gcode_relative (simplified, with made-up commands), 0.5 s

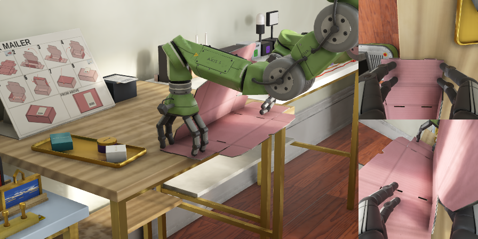R 512 -113 844, 8 79 -61, 88 23 42, 88, tips 19 -49 147, 18 55 146, -18 51 147, -18 -49 147. L 508 229 797, 0 0 -100, 100 3 0, 89, tips 18 52 147, 18 -53 146, -18 -53 147, -18 51 146. Base. Camera -415 1338 1316, 61 -73 -29, -77 -64 -3

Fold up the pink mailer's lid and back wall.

T1 G91 G1 X-0.5 Y-16.7 Z-16.4 A-21.1 B-13.2 C20.7 S69.7
T1 M100 (index) 0.0 -5.9 -0.2
T2 G91 G1 X-0.8 Y0.3 Z0.4 A0.0 B0.0 C0.0 S73.6
T2 M100 (index) 0.0 1.3 0.4
T2 M100 (middle) 0.0 1.2 0.1
T2 M100 (ring) 0.0 2.0 0.3
